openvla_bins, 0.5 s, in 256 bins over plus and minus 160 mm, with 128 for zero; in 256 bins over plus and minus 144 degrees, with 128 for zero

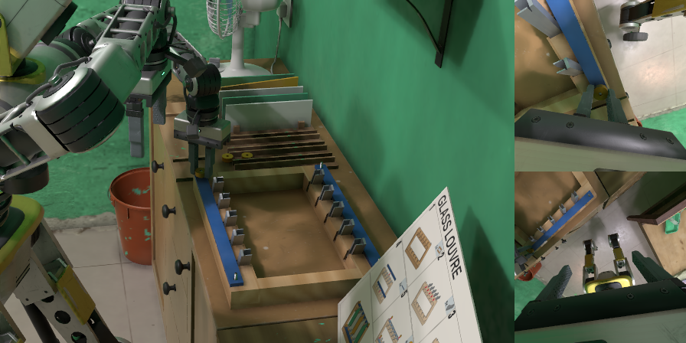R -177 -63 1328, -5 87 50, -18 48 -86, 110. L -120 -4 1751, -5 86 50, -92 -24 32, 24. Base. Camera 941, 5 -87 -50

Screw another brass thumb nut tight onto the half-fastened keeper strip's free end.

128 128 128 128 128 128 255 129 120 124 128 128 128 78 128 128 128
